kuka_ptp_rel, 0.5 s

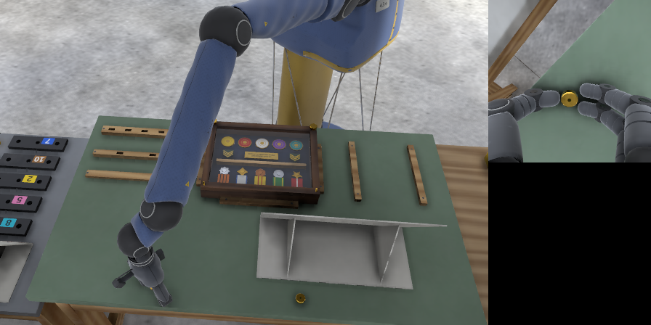R joints -12 109 -55 55 -34 50 -98, 255 -1196 2, 0 1 -100, -99 14 0, 27, tips 0 -26 158, 15 24 160, -15 24 160. Torso joints 631. Base. Camera 735 -1365 1094, -43 46 -78, 72 69 1

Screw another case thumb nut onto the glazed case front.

PTP_REL {A1 -0.35, A2 -0.10, A3 0.27, A4 -0.22, A5 0.02, A6 0.12, A7 -0.01}
GRIP(16.7)
SET_thumb({thumb_x 0.0, thumb_y 5.7, thumb_z 0.0})
SET_index({index_x 0.0, index_y -5.7, index_z -0.1})
SET_middle({middle_x 0.0, middle_y -5.1, middle_z -0.5})
